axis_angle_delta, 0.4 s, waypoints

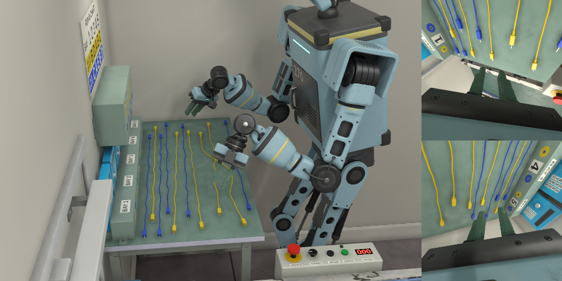R 457 -280 145, 52 -31 -80, 83 41 38, 26. L 449 257 124, 47 32 -82, -86 37 -35, 26. Base. Camera 709 1602 982, -15 -88 -46, -98 18 -2

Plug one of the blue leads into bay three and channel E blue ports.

right position: 0.4 0.1 -0.2; rotation: -0.30 0.95 -0.05 0.3
left position: 0.4 0.1 -0.3; rotation: -0.26 0.96 0.09 0.3
base: 5.8 1.7 -6.0
